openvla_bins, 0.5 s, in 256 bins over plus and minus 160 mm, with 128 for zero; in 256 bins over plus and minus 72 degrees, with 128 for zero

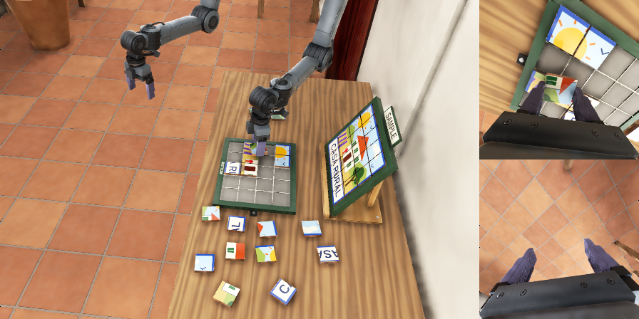R -385 -271 1570, -3 71 70, 81 43 -39, 94. L 66 -46 1431, -4 70 71, 20 70 -68, 54. Base. Camera 1873, 3 -71 -71

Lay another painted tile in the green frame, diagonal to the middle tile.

128 128 128 128 128 128 255 139 187 71 131 61 62 120 128 128 128
